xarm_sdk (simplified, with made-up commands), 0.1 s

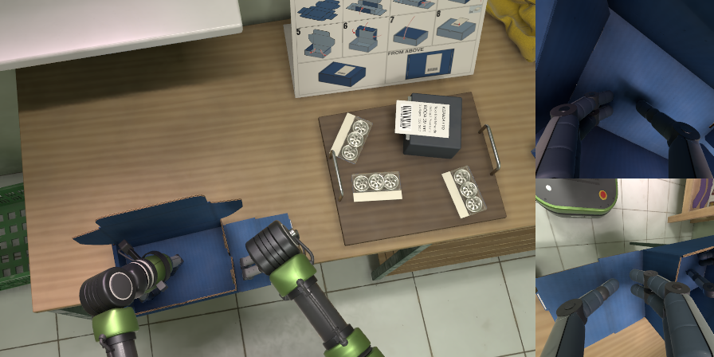R 455 -3 31, -2 43 -90, -4 90 43, 14, tips 0 -16 145, 12 15 147, -12 15 147. L 471 199 20, 1 -1 -100, 51 -86 1, 30, tips 0 24 146, 12 -23 146, -12 -23 146. Base. Camera 280 0 1354, 27 -4 -96, -17 -98 0
right.set_servo_cartesian([455.5, -2.8, 31.3, 154.3, 0.2, -177.6])
right.set_gripper_position(97)
right.move_thumb(0.0, -16.3, 145.2)
right.move_index(11.5, 15.2, 146.9)
right.move_middle(-11.5, 15.2, 146.9)
left.set_servo_cartesian([470.9, 199.4, 19.6, 179.5, -0.1, 31.0])
left.set_gripper_position(203)
left.move_thumb(0.0, 24.0, 145.6)
left.move_index(11.5, -23.3, 146.4)
left.move_middle(-11.5, -23.1, 146.4)
base.move(0.0, 0.0, 0.0)

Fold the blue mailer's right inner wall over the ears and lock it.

right.set_servo_cartesian([445.4, -19.7, 40.2, 149.4, 1.1, -193.8])
right.set_gripper_position(287)
right.move_thumb(0.0, -32.2, 145.8)
right.move_index(11.5, 30.5, 146.9)
right.move_middle(-11.5, 31.0, 146.9)
left.set_servo_cartesian([469.5, 200.4, 10.9, 179.2, -0.1, 30.7])
left.set_gripper_position(237)
left.move_thumb(0.0, 24.9, 145.5)
left.move_index(11.5, -26.2, 147.6)
left.move_middle(-11.5, -27.9, 148.6)
